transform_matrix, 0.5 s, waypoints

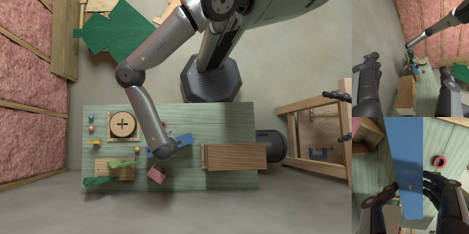R 466 -490 142, 0 0 -100, -100 -6 0, 49, tips 0 -34 144, 23 33 146, 0 33 146, -23 33 146. L 498 52 558, -13 -99 -7, -94 14 -32, 126, tips 0 76 145, 23 -74 147, 0 -74 147, -23 -74 147. Base. Camera 441 -456 1190, -10 3 -99, 25 97 0
right matrix: 0.059 -0.998 0.000 0.466 -0.998 -0.059 0.003 -0.490 -0.003 0.000 -1.000 0.142; gripper: 0.049; thumb: 0.000 -0.034 0.144; index: 0.023 0.033 0.146; middle: 0.000 0.033 0.146; ring: -0.023 0.033 0.146
left matrix: -0.323 -0.938 -0.126 0.498 -0.027 0.143 -0.989 0.052 0.946 -0.316 -0.071 0.558; gripper: 0.126; thumb: 0.000 0.076 0.145; index: 0.023 -0.074 0.147; middle: 0.000 -0.074 0.147; ring: -0.023 -0.074 0.147
base: 0.000 0.000 0.000

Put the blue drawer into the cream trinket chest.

right matrix: -0.388 -0.914 0.119 0.389 -0.916 0.396 0.055 -0.419 -0.097 -0.088 -0.991 0.178; gripper: 0.034; thumb: 0.000 -0.009 0.137; index: 0.023 0.019 0.143; middle: 0.000 0.018 0.143; ring: -0.023 0.018 0.143
left matrix: -0.324 -0.938 -0.126 0.497 -0.026 0.142 -0.989 0.052 0.946 -0.318 -0.071 0.558
